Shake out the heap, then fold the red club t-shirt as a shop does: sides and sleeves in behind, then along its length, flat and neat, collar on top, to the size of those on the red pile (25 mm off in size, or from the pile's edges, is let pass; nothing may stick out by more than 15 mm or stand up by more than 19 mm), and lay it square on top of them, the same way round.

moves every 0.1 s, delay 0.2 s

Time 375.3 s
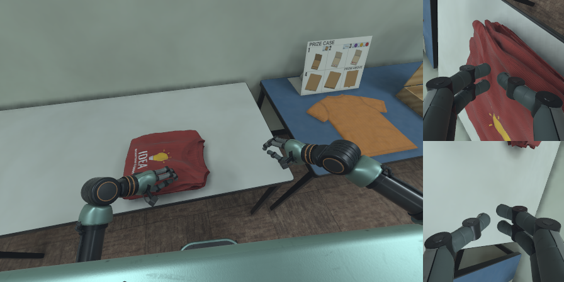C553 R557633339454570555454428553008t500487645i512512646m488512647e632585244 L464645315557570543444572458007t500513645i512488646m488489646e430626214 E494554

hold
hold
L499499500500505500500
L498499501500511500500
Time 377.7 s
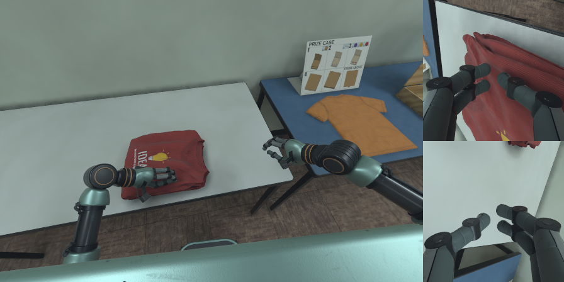C553 R557633339454570555454428553008t500487645i512512646m488512647e632584244 L463649316568569525435572475007t500513645i512488646m488489646e422626224 E494554

L499505499
L500506499
L500505499
L500505499
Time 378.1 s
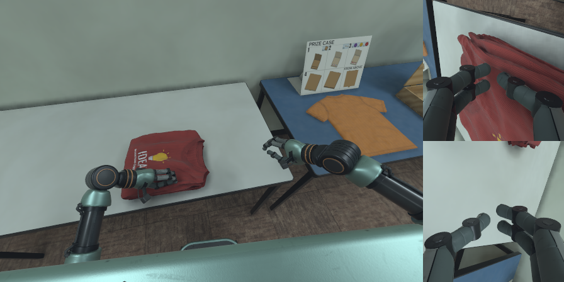C553 R557633339454570555454428553008t500487645i512512646m488512647e632584244 L463652316568569525435572475007t500513645i512488646m488489646e423627224 E494554

L500505499
L500506499
L499506499
L499505499
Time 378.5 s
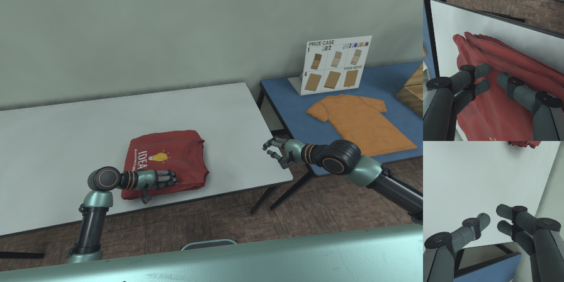C553 R557633339454570555454428553008t500487645i512512646m488512647e632585244 L463654316568569525435572475007t500513645i512488646m488489646e424627223 E494554

L500505499
L500503499t500501501
L500499499
L499495499
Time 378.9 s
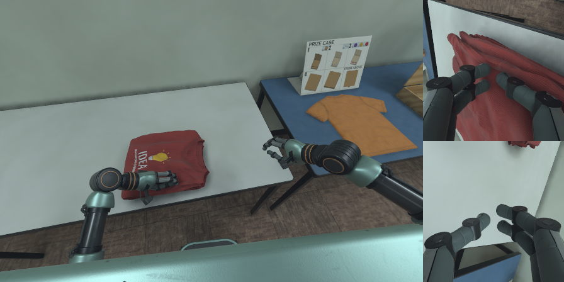C553 R557633339454570555454428553008t500487645i512512646m488512647e632585244 L463657316568569525435572475007t500512645i512488646m488489646e424627223 E494554

L499493499
L500493499
L500493499t500501500
L500493499
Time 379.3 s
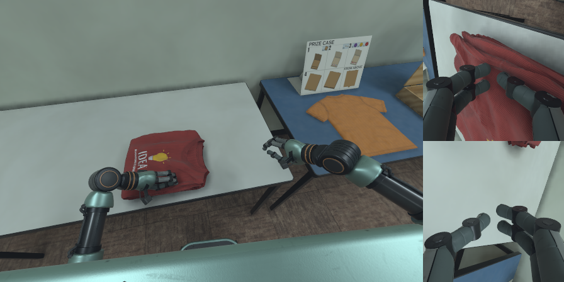C553 R557633339454570555454428553008t500487645i512512646m488512647e632585244 L463655316567569525435572475007t500513646i512488646m488489646e424627223 E494554

L499493499
L499493499
L500493499t500499500
L500493499
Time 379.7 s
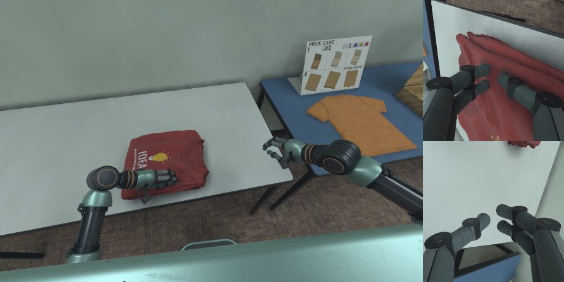C553 R557633339454570555454428553008t500487645i512512646m488512647e632585244 L463653316567569525435572475008t500514646i512488646m488489646e423627223 E494554

L500493499
L499493499
L499493499
L500493499
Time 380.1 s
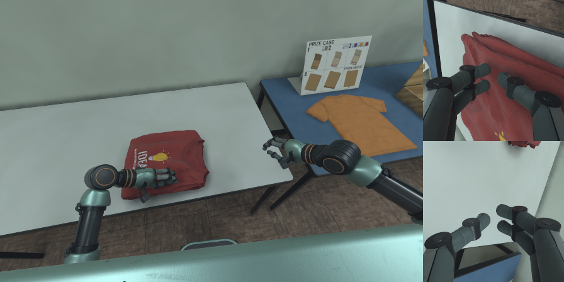C553 R557633339454570555454428553008t500487645i512512646m488512647e632585244 L463650316567569525435572475007t500513646i512488646m488489646e423626224 E494554

L500494499
L500494499
L499493499
L499493499
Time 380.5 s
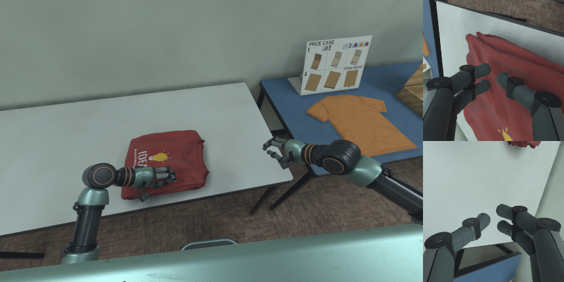C553 R557633339454570555454428553008t500487645i512512646m488512647e632584244 L463648316567569525435572475007t500513646i512488646m488489646e422626224 E494554

L500494499
L500496499
hold
hold
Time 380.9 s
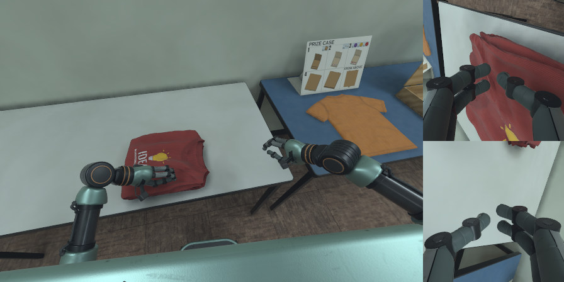C553 R557633339454570555454428553008t500487645i512512646m488512647e632584244 L463645316567569525435572475007t500513646i512488646m488489646e421626225 E494554

L483500500500502500500
L466501502501503500500
L455501503501504500500
L459500503500504500500
